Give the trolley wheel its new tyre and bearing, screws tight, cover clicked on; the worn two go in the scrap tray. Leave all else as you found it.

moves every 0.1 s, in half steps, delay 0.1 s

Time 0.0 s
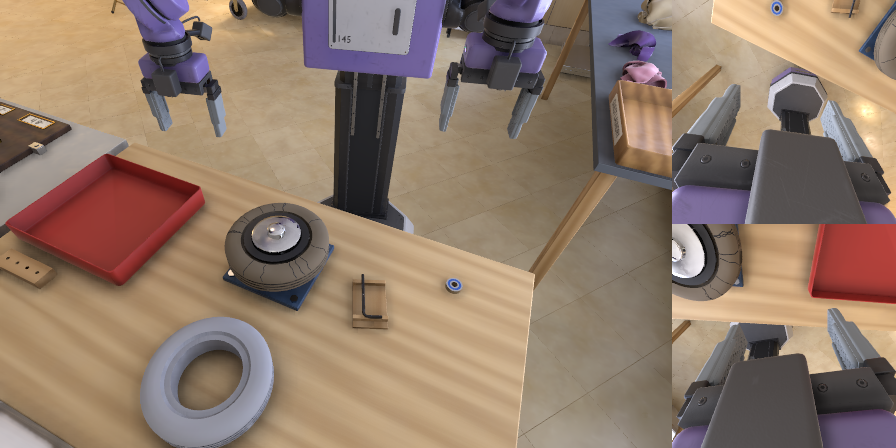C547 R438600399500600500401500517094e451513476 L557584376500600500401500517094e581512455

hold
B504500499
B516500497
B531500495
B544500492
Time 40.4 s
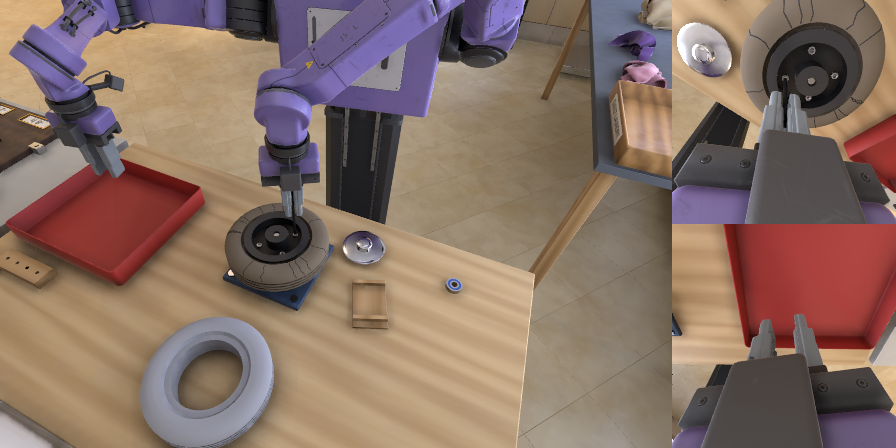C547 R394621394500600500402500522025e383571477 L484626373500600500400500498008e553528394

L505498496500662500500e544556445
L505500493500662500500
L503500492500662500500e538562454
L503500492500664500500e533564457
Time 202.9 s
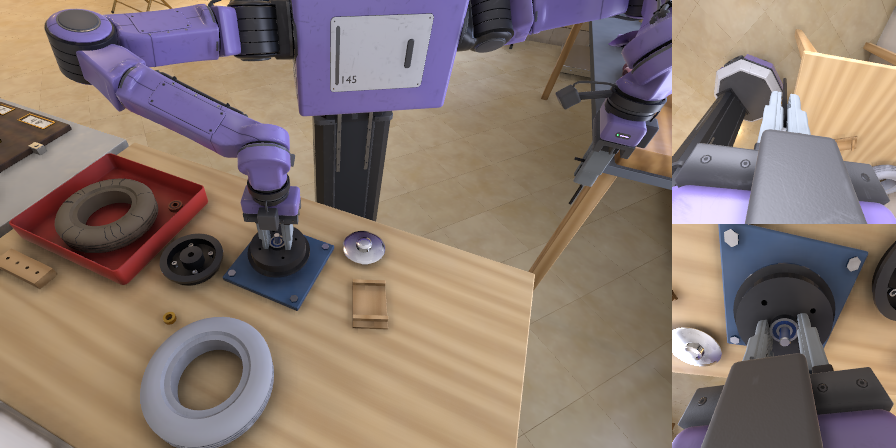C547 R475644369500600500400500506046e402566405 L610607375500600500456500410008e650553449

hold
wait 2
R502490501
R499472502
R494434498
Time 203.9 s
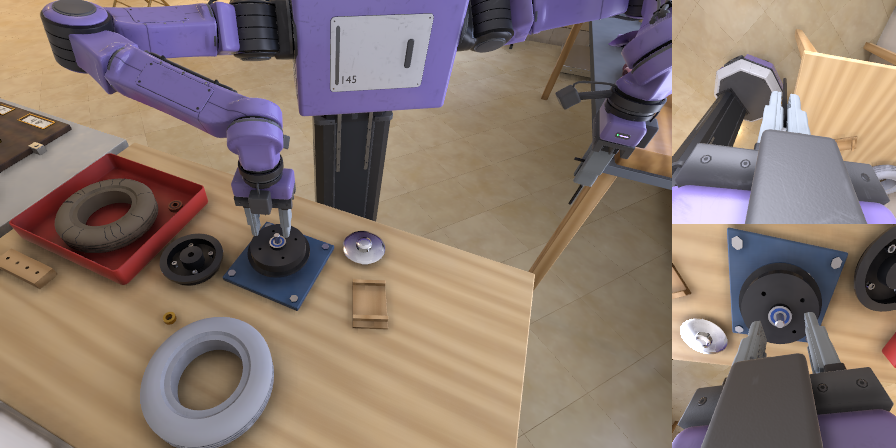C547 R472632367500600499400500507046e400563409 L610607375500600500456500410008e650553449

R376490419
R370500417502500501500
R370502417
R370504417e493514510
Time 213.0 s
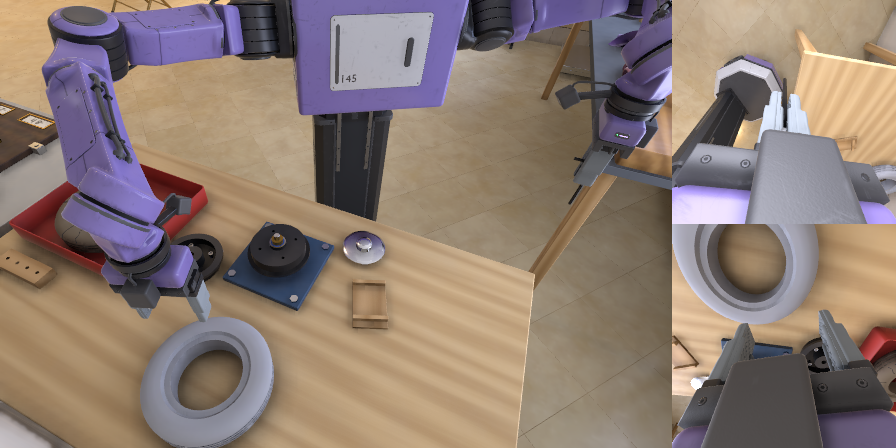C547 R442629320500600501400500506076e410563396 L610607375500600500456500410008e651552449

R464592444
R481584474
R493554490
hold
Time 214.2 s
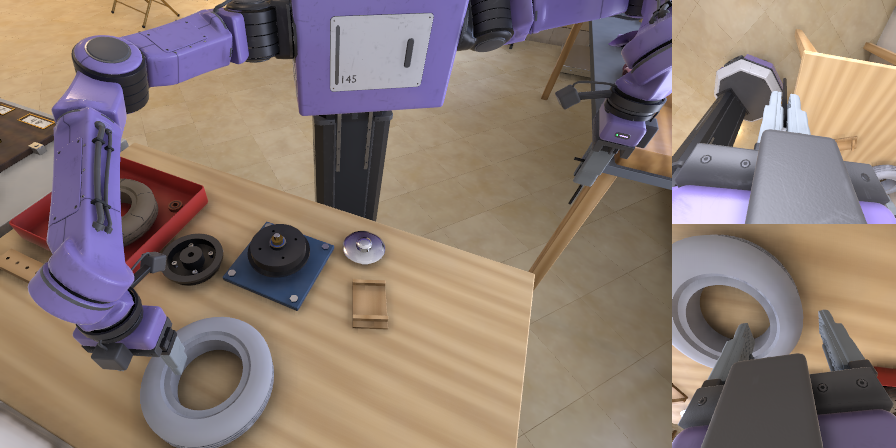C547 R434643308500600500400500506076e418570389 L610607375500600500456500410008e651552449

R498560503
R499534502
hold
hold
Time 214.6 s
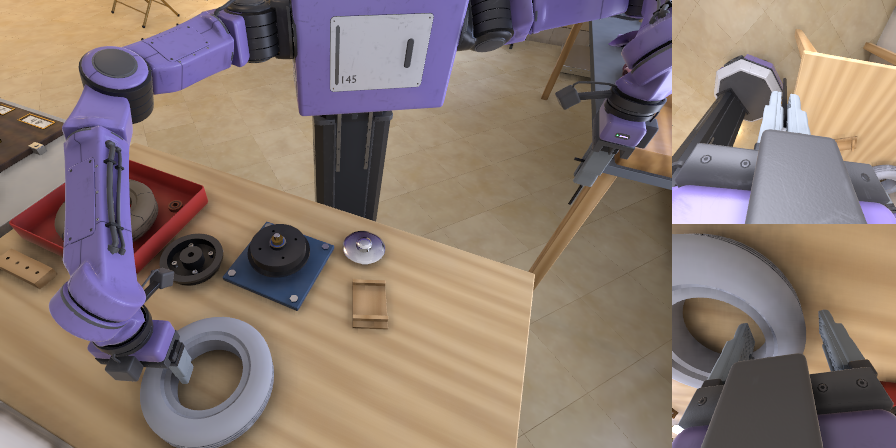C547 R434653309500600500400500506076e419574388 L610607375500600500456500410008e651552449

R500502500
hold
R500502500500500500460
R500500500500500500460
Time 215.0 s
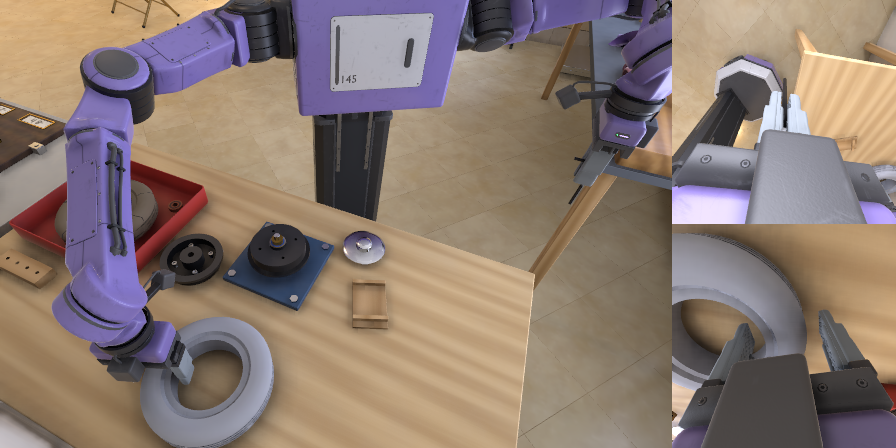C547 R434654309500600500400500506076e419574387 L610607375500600500456500410008e651552449

R500500500500500500460
R500498500500500500490
R500498500500500500490
R500498500500500500490
hold
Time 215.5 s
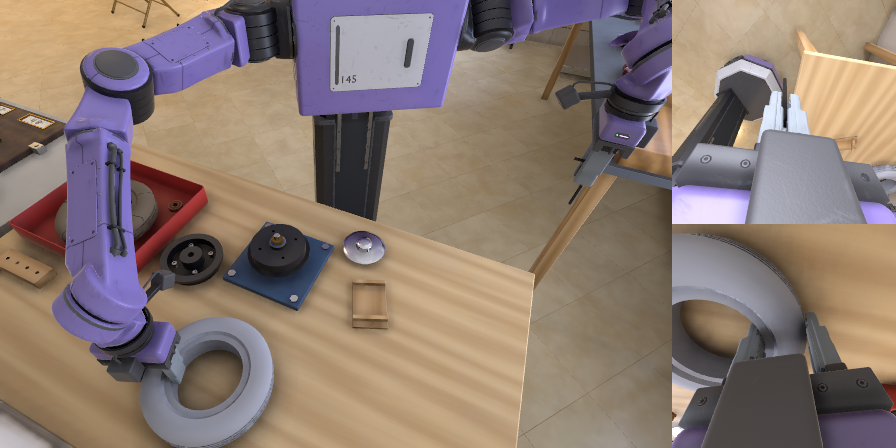C547 R434654309500600500400500506048e419574387 L610607375500600500456500410008e651552449

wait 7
R500460500
R502424501e486476510
R503390500
R505370503
R506366509
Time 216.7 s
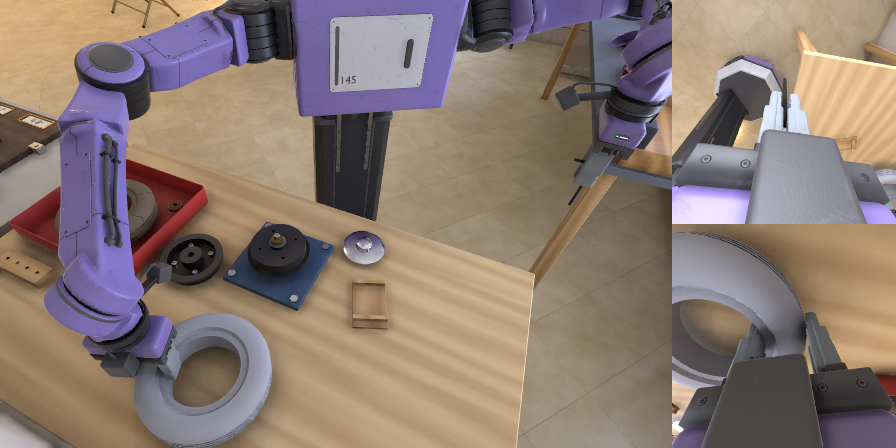C547 R434647308498600501400498506048e418571388 L610607375500600500457501410008e650552449

R510374520
R520406554
R534438590e434478568
R544466620499500494500e424498578
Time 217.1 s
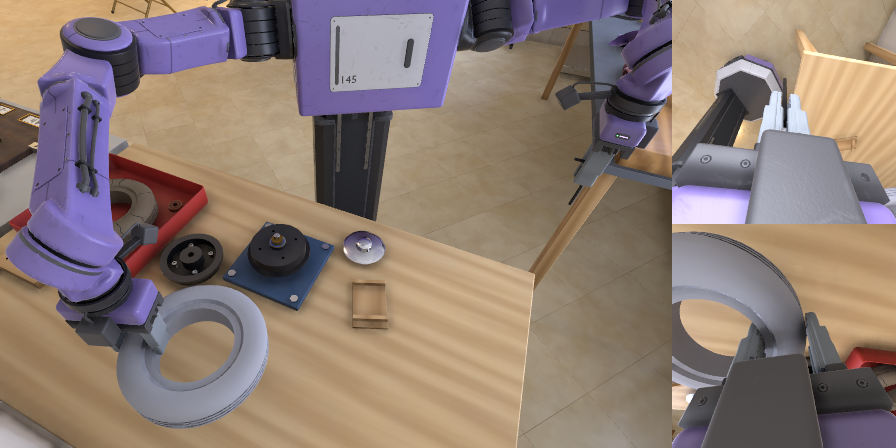C547 R435629311498600500400498506048e415563392 L610607375500600500457500410008e650552449

R551482635e425506587
R553490639e433516583
R555494640e442518581
R556496641
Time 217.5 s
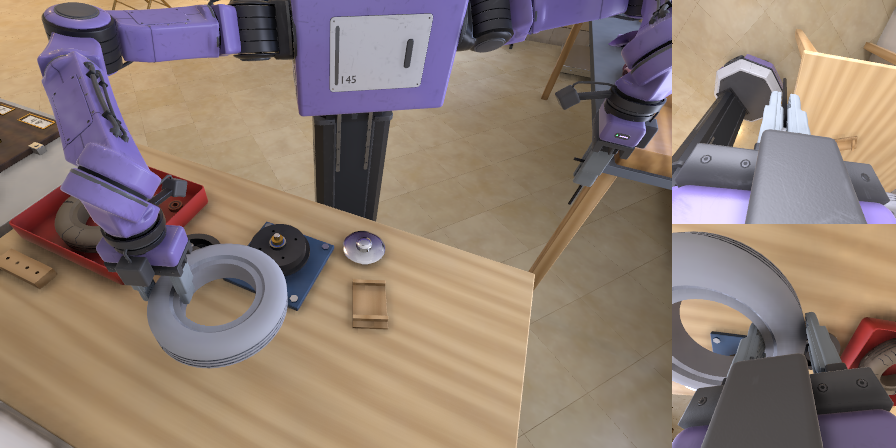C547 R441625330498600499400498506048e403563405 L610607375500600500456500410008e650553449

R555498640
R555498643
R553504639
R546528621
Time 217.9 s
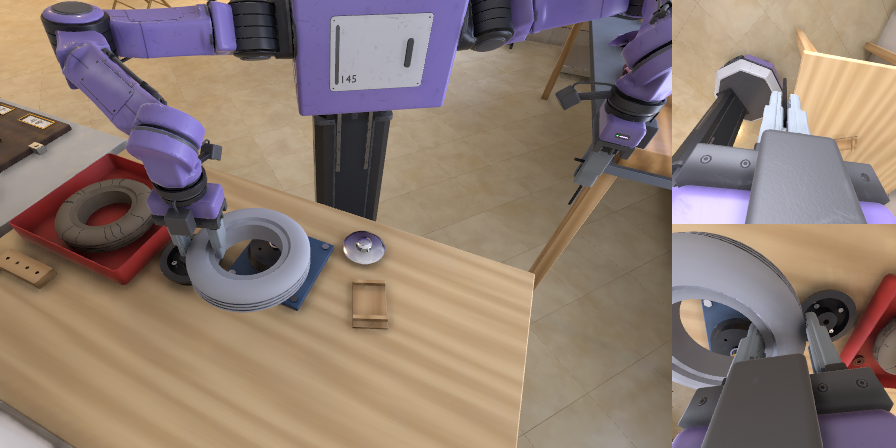C547 R449626352498600499400498506048e396566416 L610607375500600500457500410008e651552449

R537552596
R525548562
R516528533
hold
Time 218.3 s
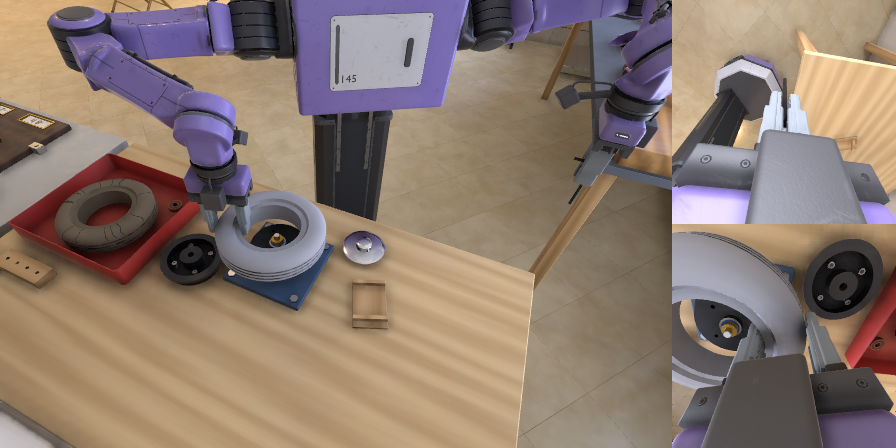C547 R455633368498600499400498506048e393571423 L610607375500600500457500410008e651552449

R505498506
R503496502499500494500
R502494501
hold
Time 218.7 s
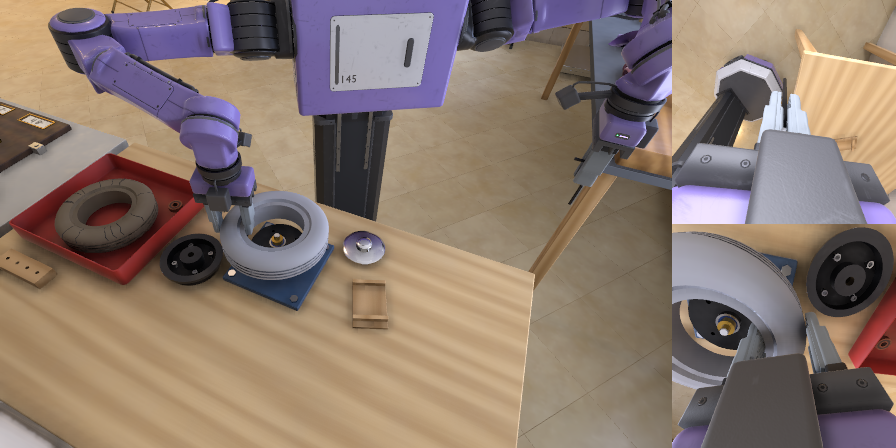C547 R456634370498600500400498506048e392571423 L610607375500600500456500410008e651552449

R502494501499500494500
R502500501500500493500
R502508501
R502520501500500493500
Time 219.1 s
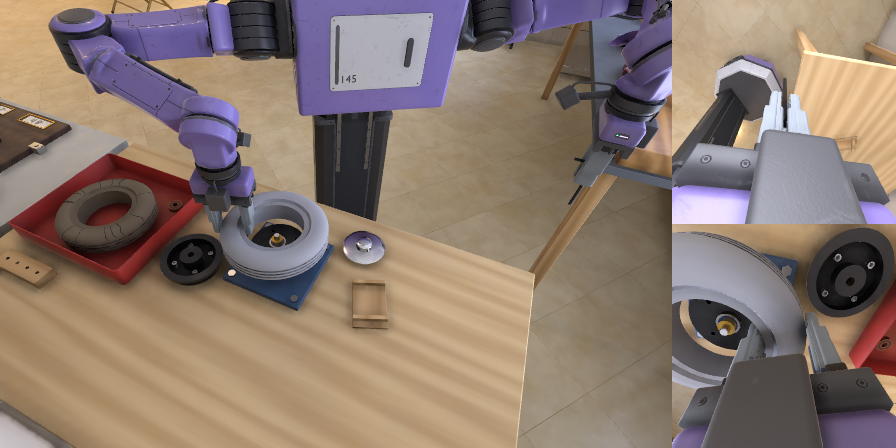C547 R456635370499600500400499506048e392572424 L610607375500600500456500410008e651552449

R502528501
R502534501
R500536503
R502530504
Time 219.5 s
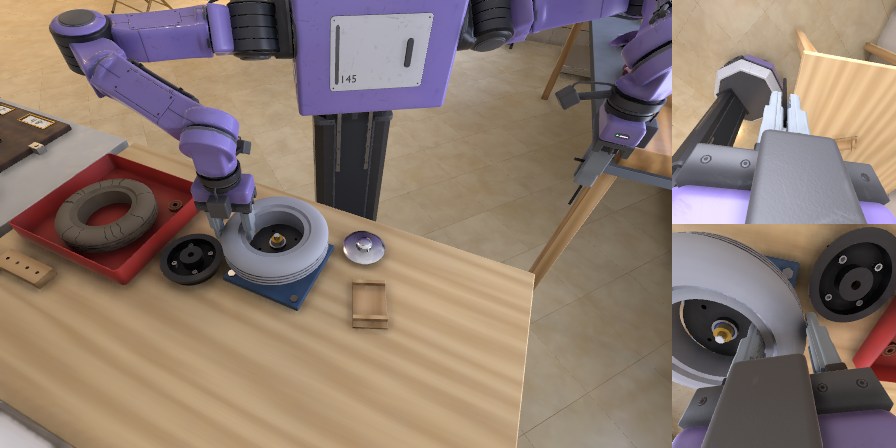C547 R455639369500600500400500506048e392572424 L610607375500600500456500410008e651552449

R501526506499500502500
R501520506
hold
hold
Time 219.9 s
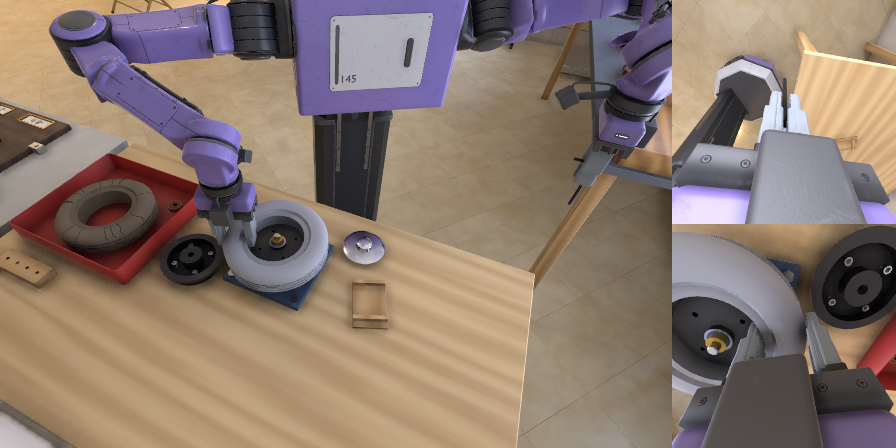C547 R455644370501600500400501506048e392573423 L610607375500600500456500410008e651552449

hold
R502502501500500503527
R502500501
hold
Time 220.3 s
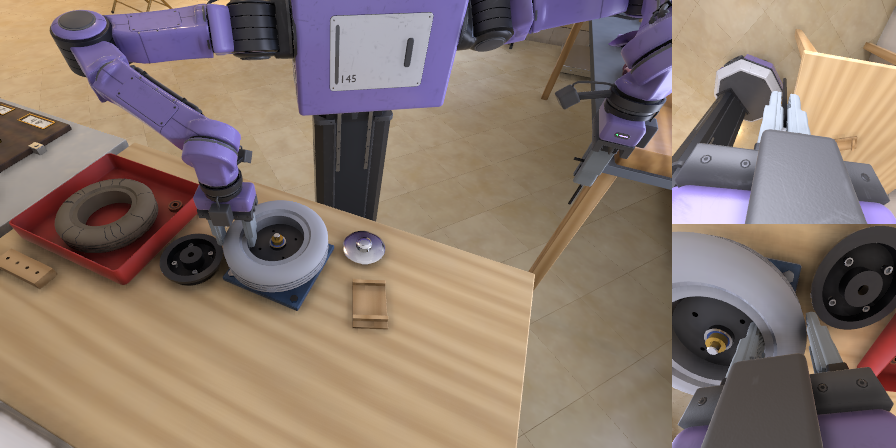C547 R455644370501600499400501506065e392573424 L610607375500600500456500410008e651552449

hold
hold
hold
hold
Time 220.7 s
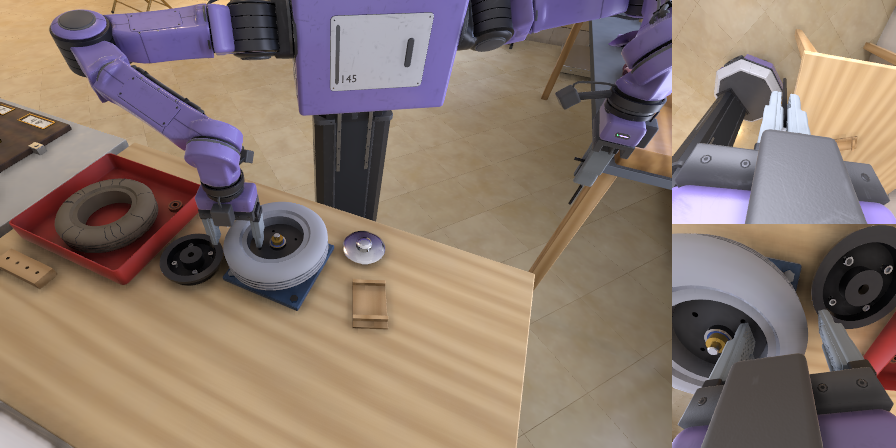C547 R456644370500600500400500506075e393572423 L610607375500600500457500410008e651552449

hold
hold
hold
hold
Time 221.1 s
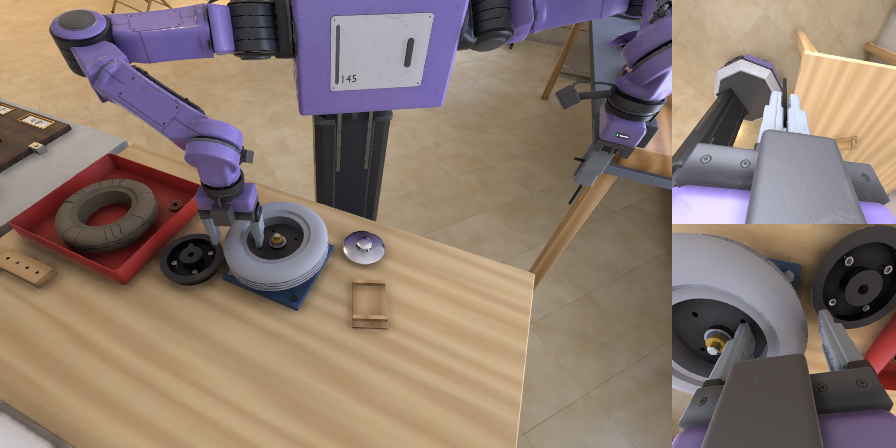C547 R456644370500600500400500506075e393572423 L610607375500600500457500410008e651552449

R500470500
R506444502500498500500
R535434503500496500500
R570446506500492500500
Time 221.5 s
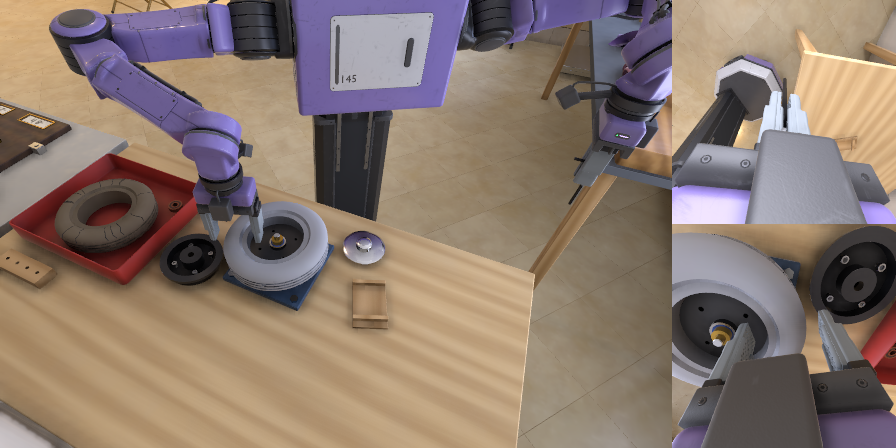C547 R456639370500600500400500506075e392572423 L610607375500600500456500410008e651552449

R603466507500488500500e542458414
R625482508501484498460e560450395
R636494509501484498460e573450388
R639500511501484498460e589450386
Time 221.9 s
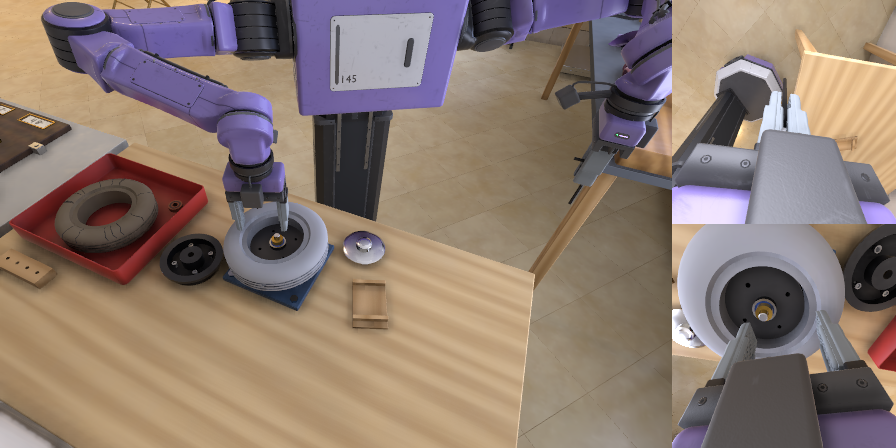C547 R471633371499600500400499499054e397566413 L610607375500600500456500410008e651552449

R625508511501484498461e592462399
R606516510501486498500e581478418
R571522507
R539524504
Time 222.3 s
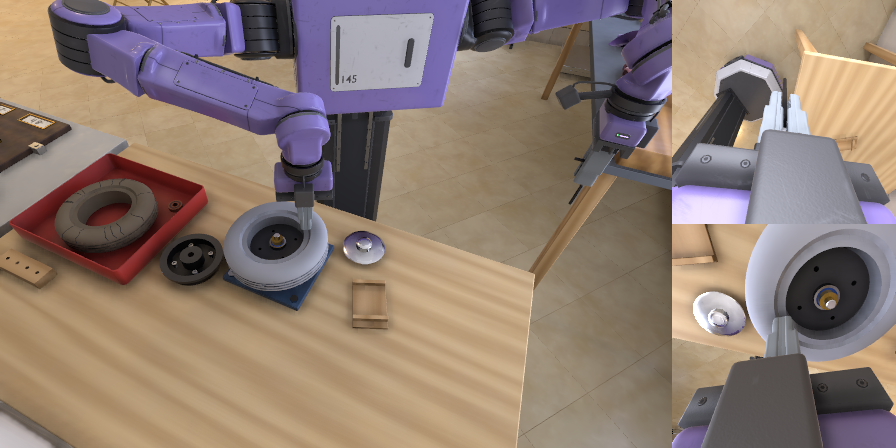C547 R490634372499600500400499491000e411559396 L610607375500600500456500410008e650552449

R514524500
R504522501498500499500
R500516500
hold
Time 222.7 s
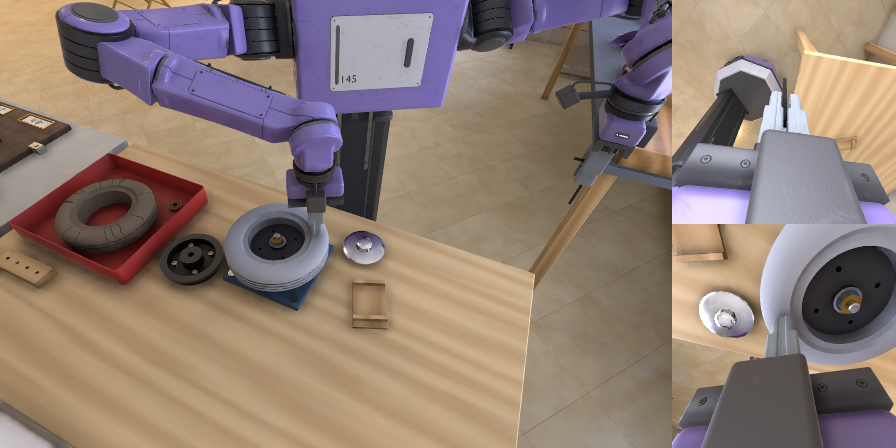C547 R494638373500600500400500490000e415560392 L610607375500600500456500410008e651552449

hold
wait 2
R500486500
R496468499500498500500
R475444497500488500500
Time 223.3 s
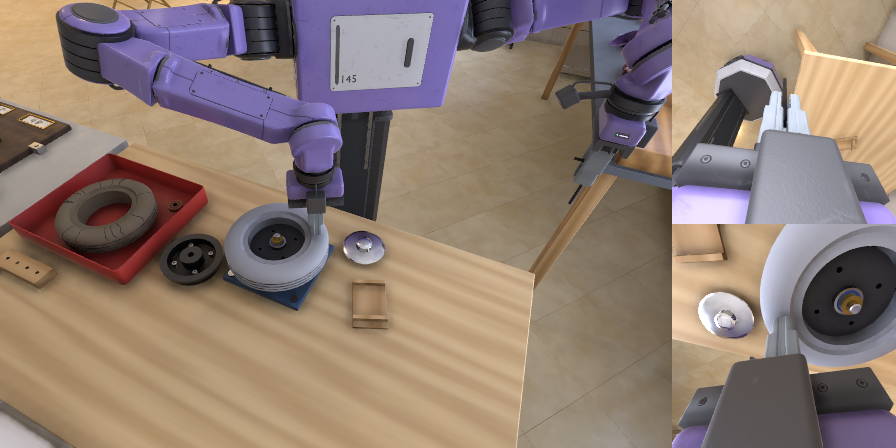C547 R494638373500600500400500490000e415560392 L610607375500600500456500410008e651552449

R445432498500474500500e447496553
R409446496500456500500e421520579
R379470494500442500540e409544600
R360490493500434500540
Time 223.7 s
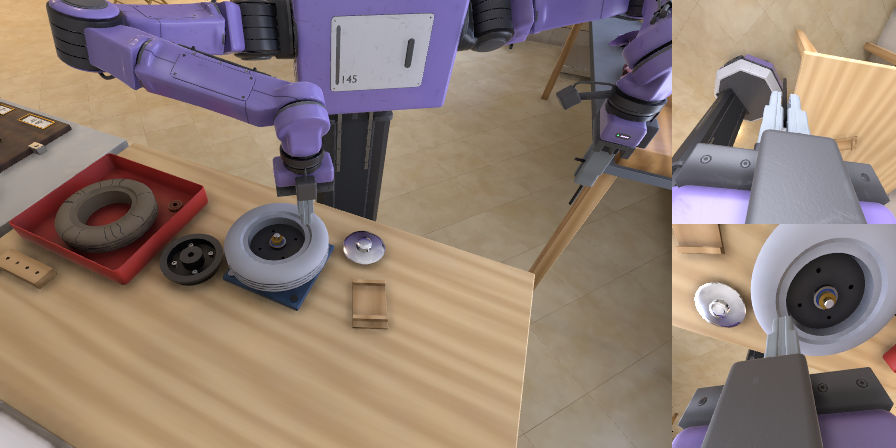C547 R487629372500600499402500479000e409559399 L610607375500600500457500410008e651553449

R351498492502430501540
R348502492500428503523
R348504492500428503500
R347504494500428503500
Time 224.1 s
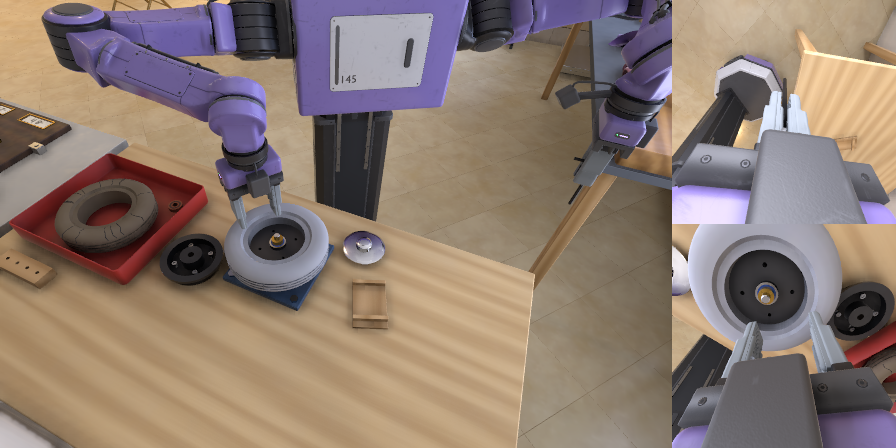C547 R465628370501600500416500446056e395568417 L610607375500600500456500410008e651552449

R347508494500428503500
R357526494500434503500
R373550495502440501500
R411586498502458501500
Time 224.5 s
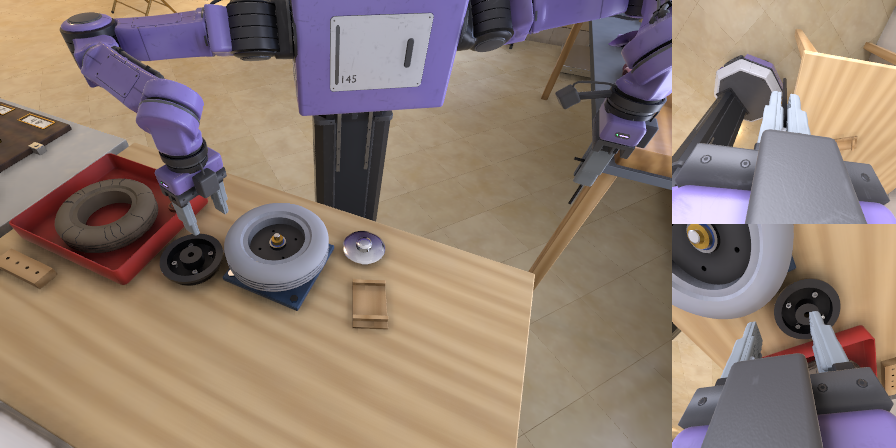C547 R442629369501600499443500418056e389577435 L610607375500600500456500410008e651552449

R447610499
R476594500499488502500
R490558500
R497524500499498502500
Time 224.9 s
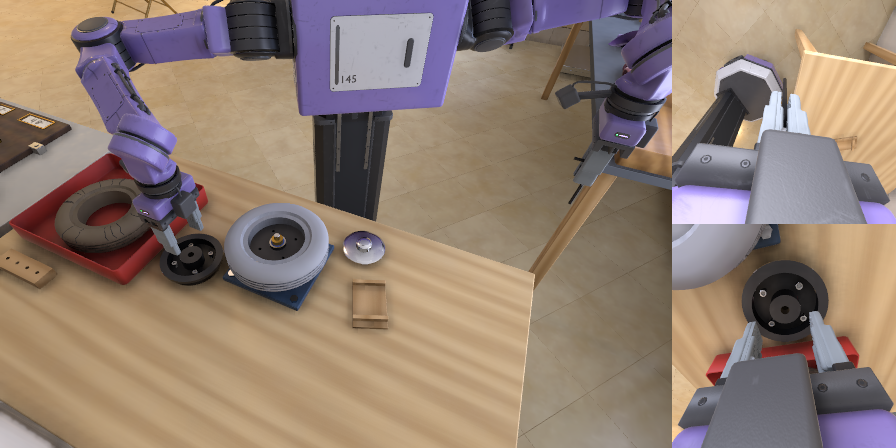C547 R431643368501600500458501409056e389581441 L610607375500600500457500410008e651552449

R499508502
hold
hold
R500500500
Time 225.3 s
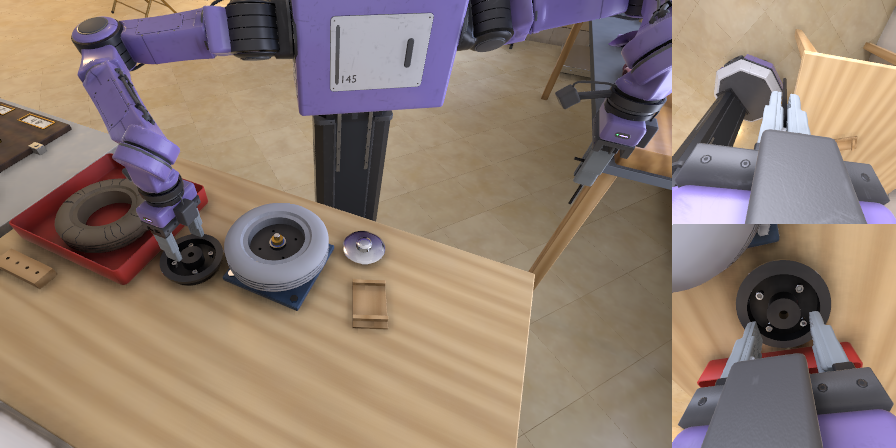C547 R430646368500600500459500409056e389581441 L610607375500600500456500410008e651552449

hold
R500514500
R500542500
R502558501
R500558500
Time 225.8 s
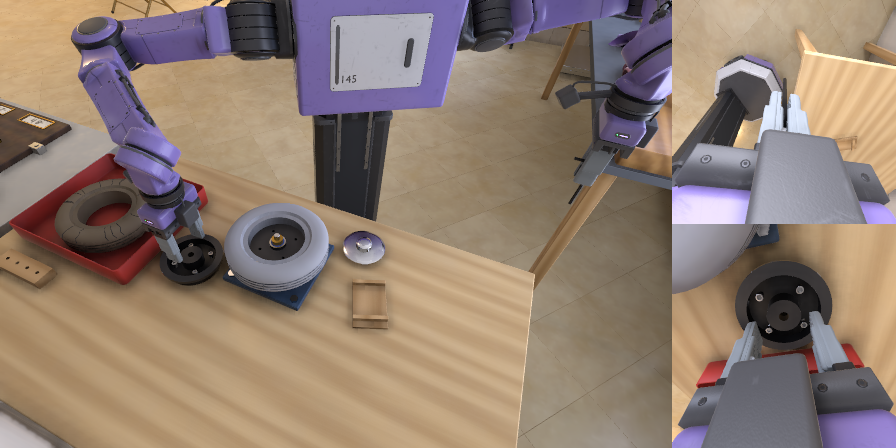C547 R430648368500600500459500409056e389581441 L610607375500600500456500410008e651552449

R500542500
hold
hold
hold
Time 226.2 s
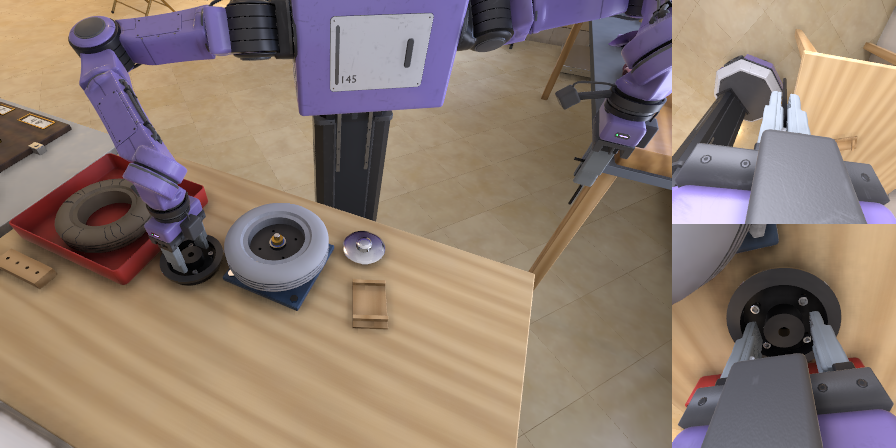C547 R430656368500600500459500409056e389580439 L610607375500600500456500410008e651552449

hold
R500500500500500500460
R500500500500500500460
R500500500500500500460
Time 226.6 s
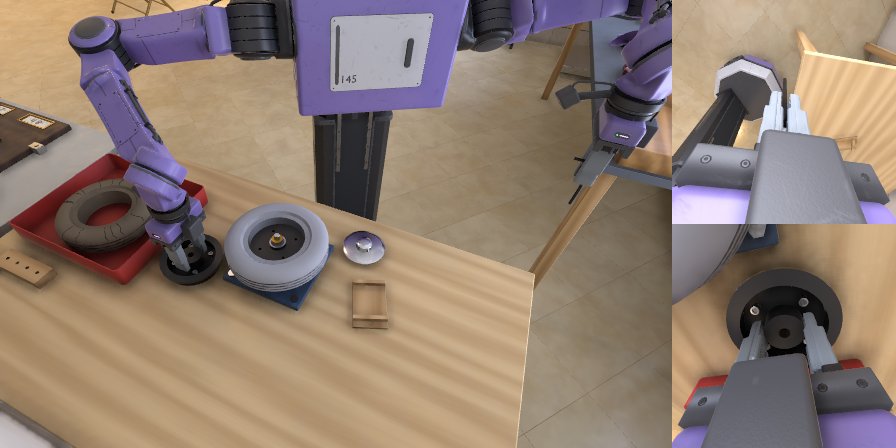C547 R430656368500600500459500409043e389580439 L610607375500600500456500410008e651552449

R500500500500500500490
R500500500500500500490
R500500500500500500490
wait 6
R502502501
hold
hold
R500502503
R500500503
R500494503
R500484503
R499468502
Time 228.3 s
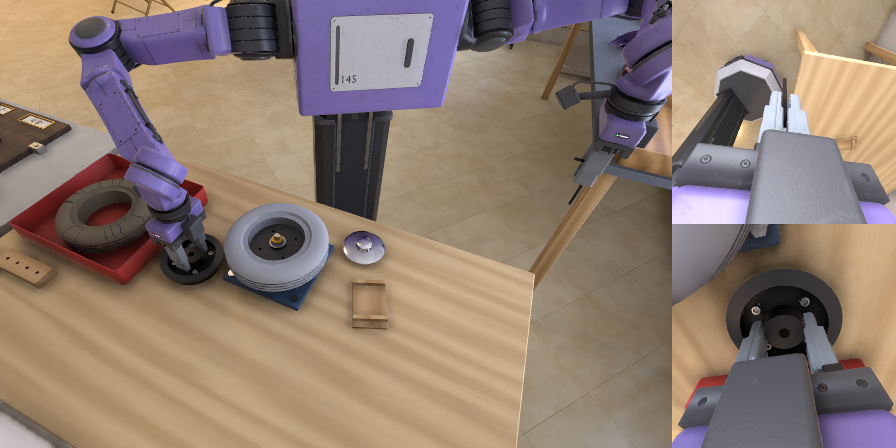C547 R430656369500600500459500409044e389581439 L610607375500600500456500410008e651552449

R500452500
R498442499
R500436500
R500434500
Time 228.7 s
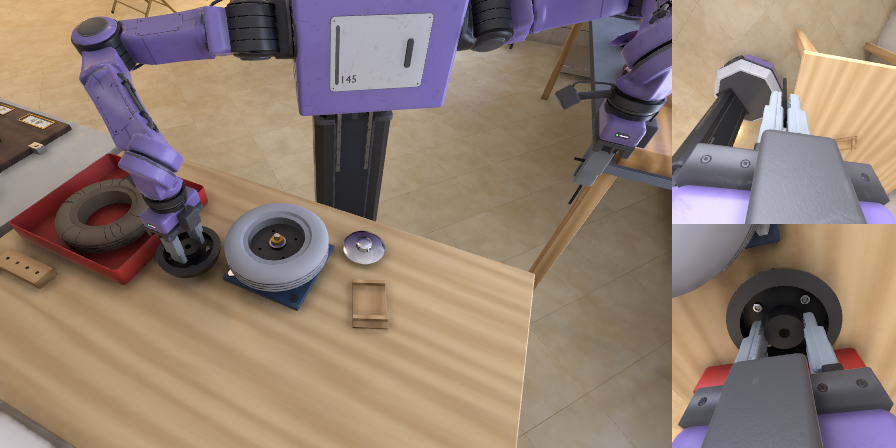C547 R430649369500600500459500409044e389581441 L610607375500600500457500410008e650552449

R501434498
R501436498
R501436498
R500436500
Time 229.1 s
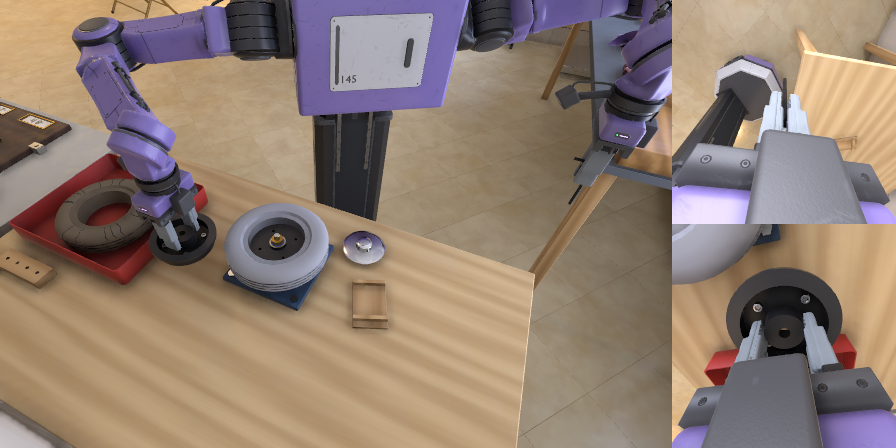C547 R430639369500600500459500409044e389581442 L610607375500600500456500410008e651552449

R503436500
R517438500
R539444501
R569460500
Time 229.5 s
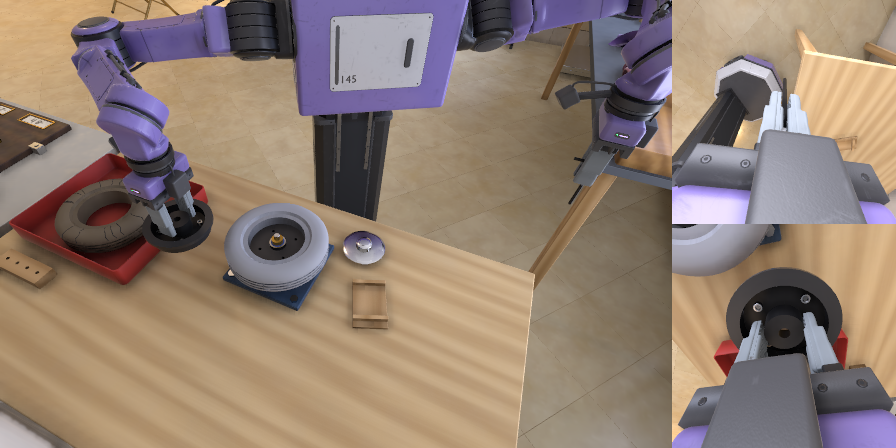C547 R431629369500600500459500409044e389581441 L610607375500600500456500410008e651552449

R592478499
R609492499
R616500499
R619502502
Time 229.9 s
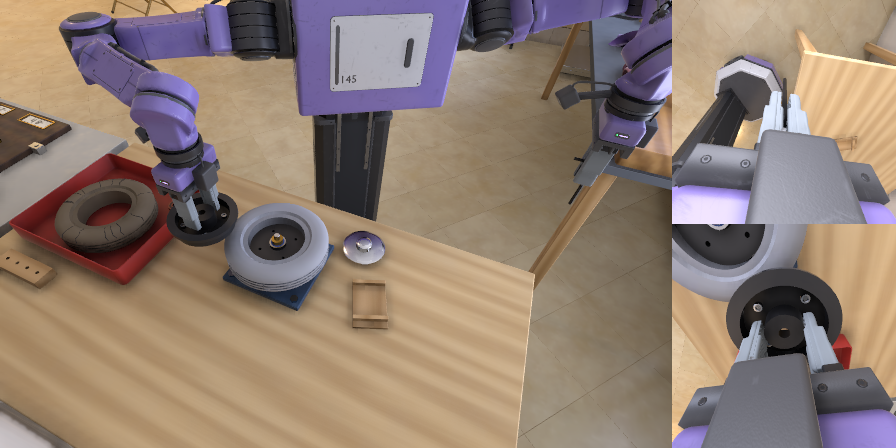C547 R445625368500600500459500409044e390576433 L610607375500600500456500410008e651552449

R619504502
R619506502
R615510501e549460405
R594524503
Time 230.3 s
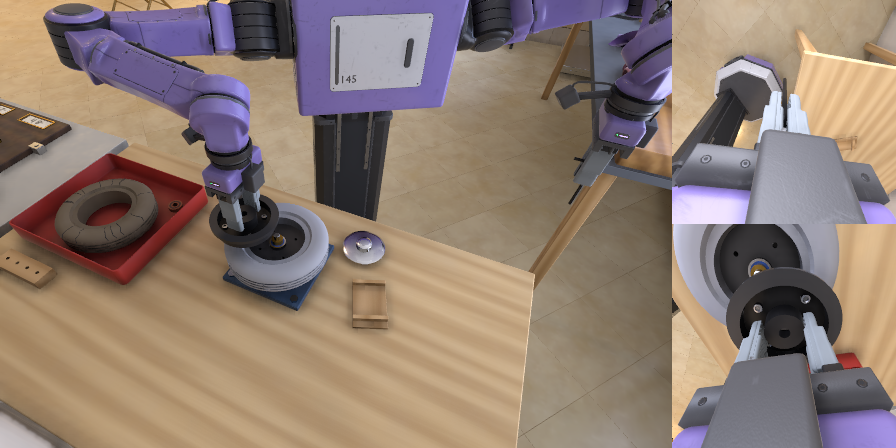C547 R464626369499600500459500409044e395568418 L610607375500600500456500410008e650552449

R566538501
R536542501
R517536500
R504524501
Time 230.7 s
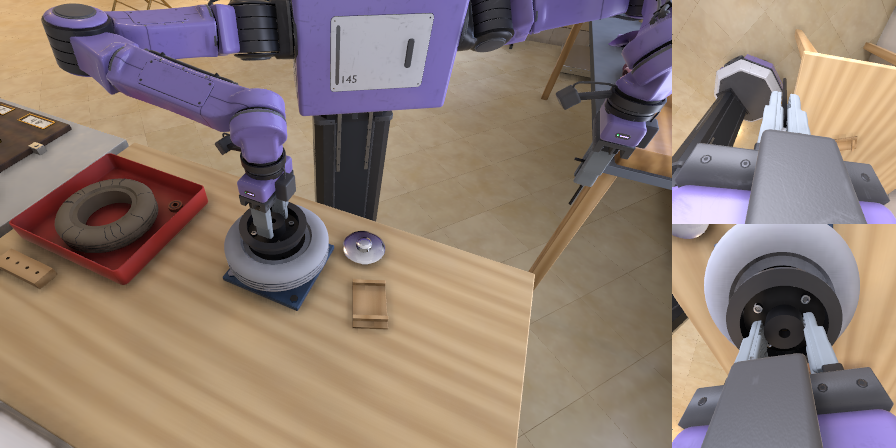C547 R474632369500600500459500409044e401565408 L610607375500600500456500410008e650552449

hold
R500504500
hold
hold
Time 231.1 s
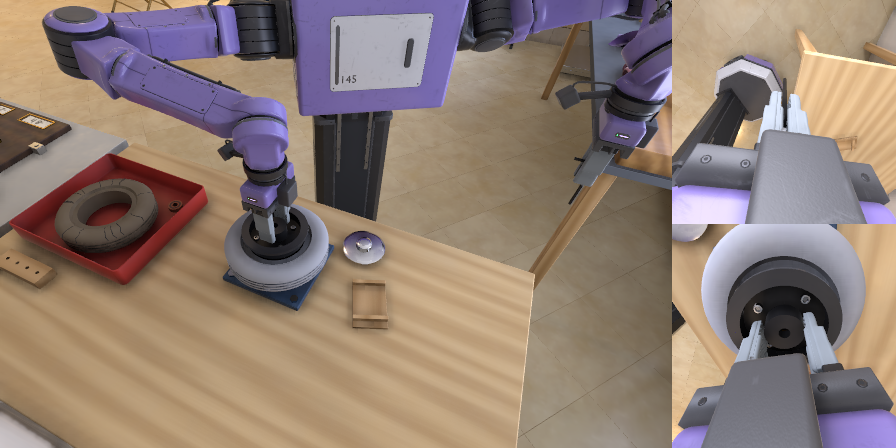C547 R475634369500600500459500409044e401565407 L610607375500600500456500410008e651552449

R500506500
R502512501
R502512501
hold
hold
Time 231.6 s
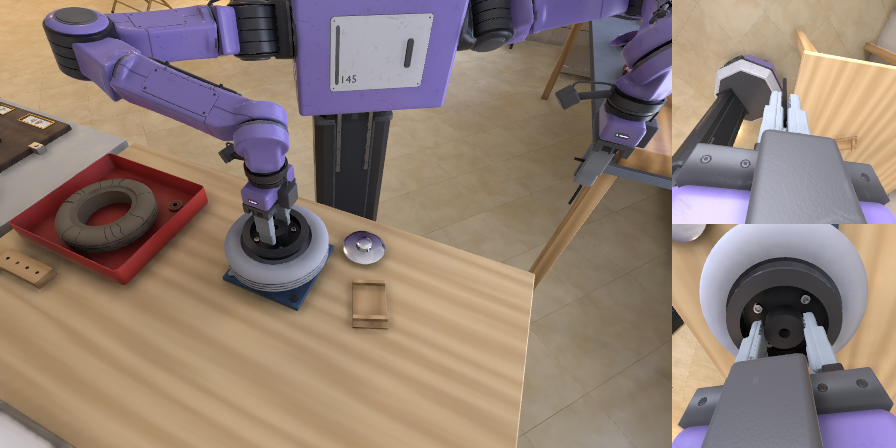C547 R475636369500600500459500409044e401566406 L610607375500600500456500410008e651552449

hold
hold
R499506502
R499514502
R499522502
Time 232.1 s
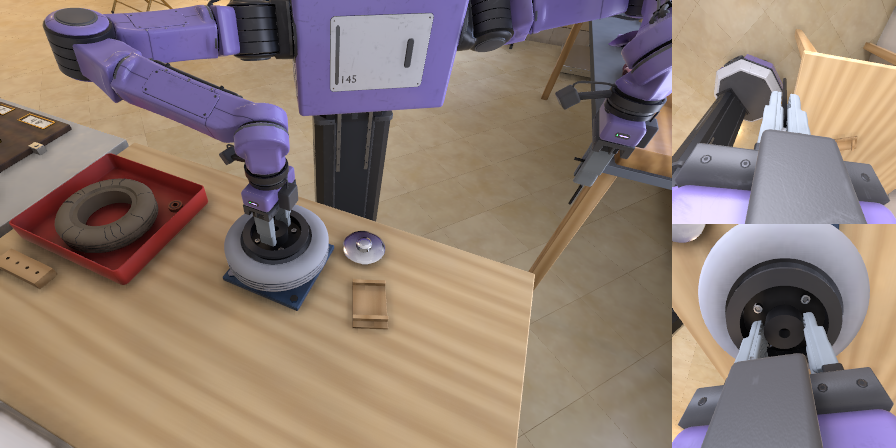C547 R475637369500600500459500409044e401566406 L610607375500600500456500410008e651552449

R500522500
R500518500
hold
hold
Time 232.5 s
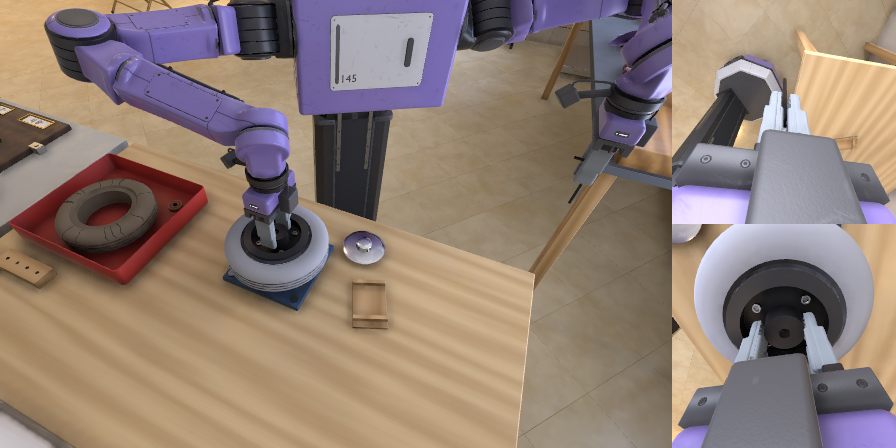C547 R475639369500600499459499409044e401567406 L610607376500600500456500410008e651552449

hold
hold
hold
hold
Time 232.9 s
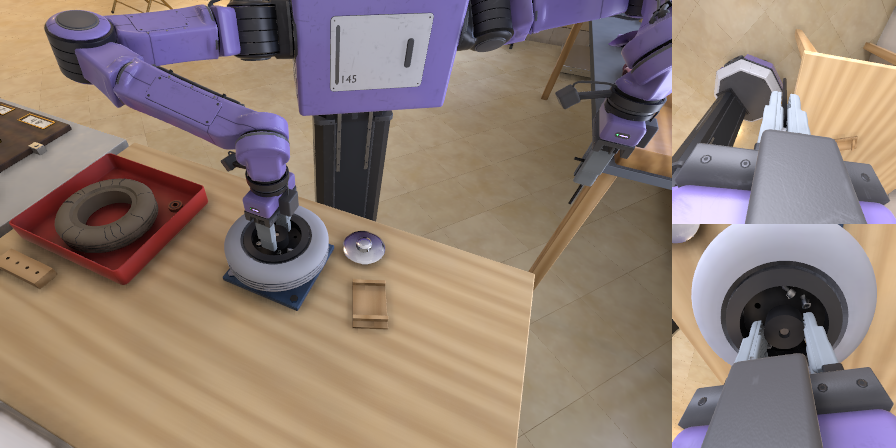C547 R475640369500600500459500409044e402567406 L610607375500600500456500410008e651552449

R499504502500500500513
R499502502
hold
hold
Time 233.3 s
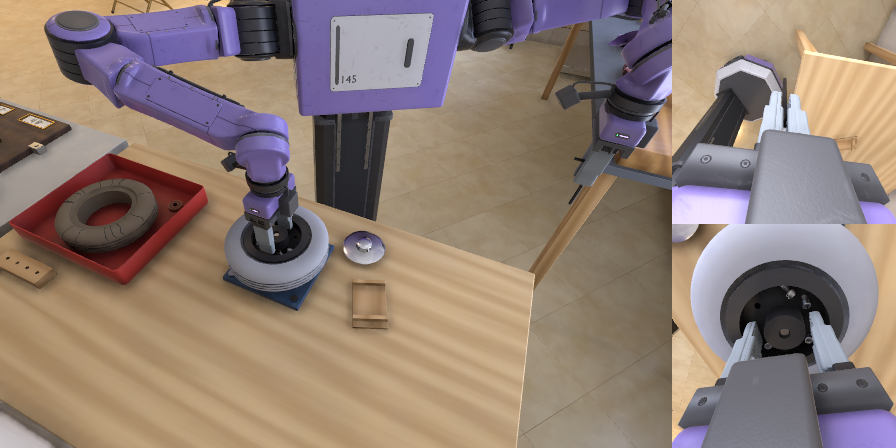C547 R475640369500600500459500409057e402567406 L610607375500600500456500410008e651552449

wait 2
R500482500
R498464499500502500500
R487436493500510500500
R468420487500522500500
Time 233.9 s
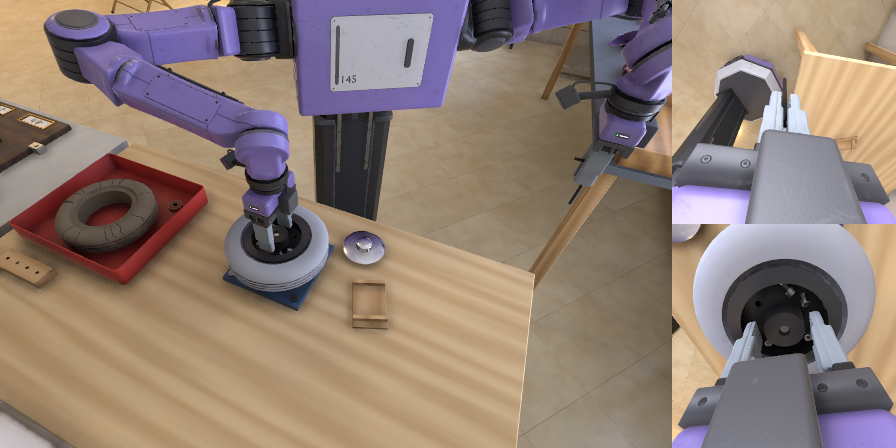C547 R475638369500600500459500409057e401566406 L610607375500600500456500410008e651552449

R437428475500542500500
R407448465500560500500
R387468458500574500500
R376476453500580500500
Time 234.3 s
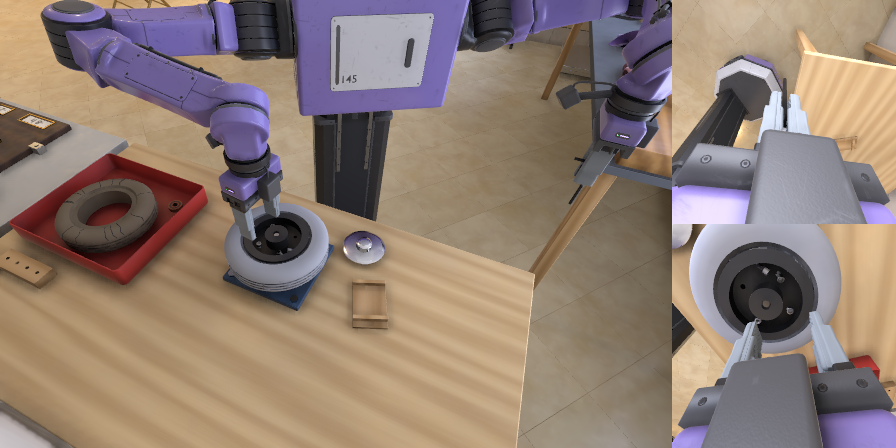C547 R467627366500600500443500418057e398565413 L610607375500600500456500410008e651552449

R375480452500582500500
R373480451502584501500
R373480451502584501500
R379482453502580501500
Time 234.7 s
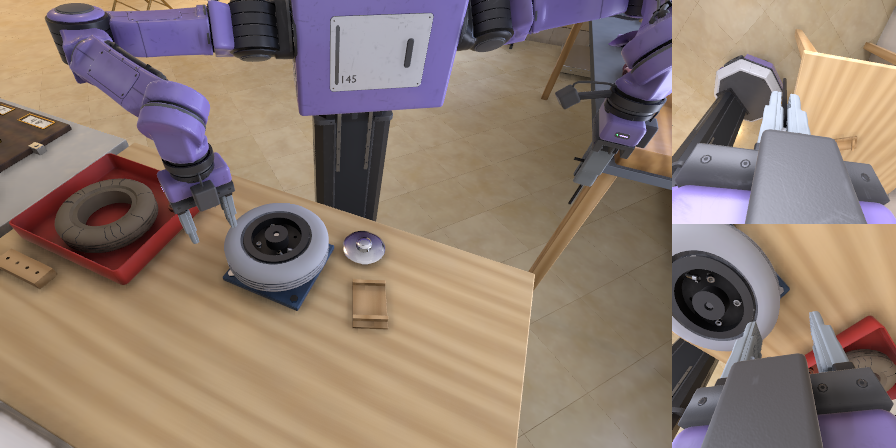C547 R448623358501600500413500450057e393569422 L610607375500600500456500410008e651552449

R411488466499558502500
R448492480499534502500
R479496492
hold
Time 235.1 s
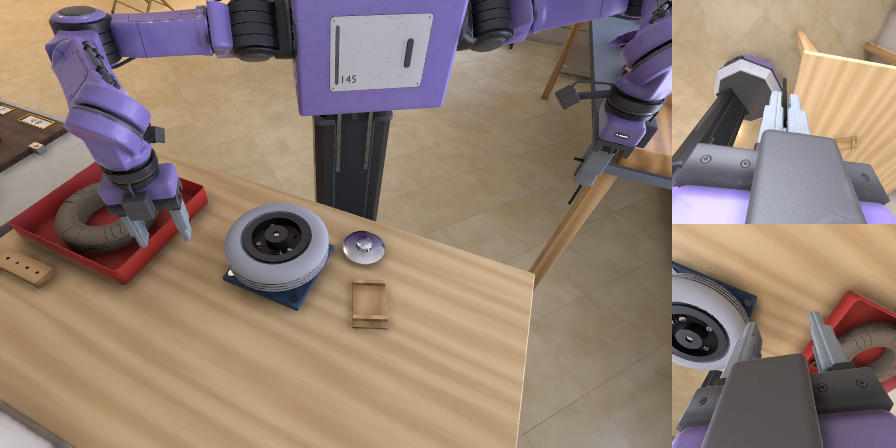C547 R432621352501600500401501483057e392571425 L610607375500600500456500410008e651552449

hold
hold
B500500499
B500500491
